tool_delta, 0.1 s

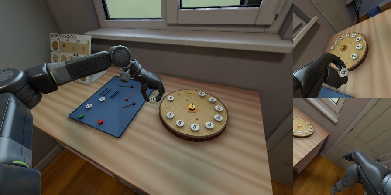R 432 105 -87, 0 100 1, 47 -1 88, 96, tips 15 -12 123, 21 106 124, 4 106 125, -13 107 122, -28 104 102. L -9 373 429, -1 100 -1, -100 -1 -9, 24, tips 15 -26 124, 24 -64 125, 6 -65 125, -10 -42 56, -22 -42 51. Base. Head 29 30. Camera 467, -6 65 76, 100 10 0

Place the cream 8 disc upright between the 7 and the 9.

R500500500500500500500 L502463507501500542485t501487497i499508498m500506498r500500500l501501500 E499500
